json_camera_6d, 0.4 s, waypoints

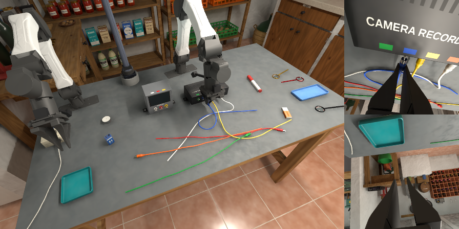R -335 100 542, 36 93 -1, 90 -34 28, 19. L 165 -60 806, 15 84 53, 94 -29 18, 10. Camera 599, -6 -68 -73
{"right": {"position": [-0.335, 0.100, 0.542], "rotation": [-0.257, 0.110, 0.960, 0.898, -0.340, 0.280], "gripper": 0.019}, "left": {"position": [0.165, -0.060, 0.806], "rotation": [-0.304, -0.469, 0.829, 0.941, -0.286, 0.184], "gripper": 0.010}}

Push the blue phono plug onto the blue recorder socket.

{"right": {"position": [-0.336, 0.100, 0.542], "rotation": [-0.258, 0.109, 0.960, 0.898, -0.339, 0.280], "gripper": 0.019}, "left": {"position": [0.163, -0.064, 0.810], "rotation": [-0.304, -0.468, 0.830, 0.941, -0.286, 0.183], "gripper": 0.000}}
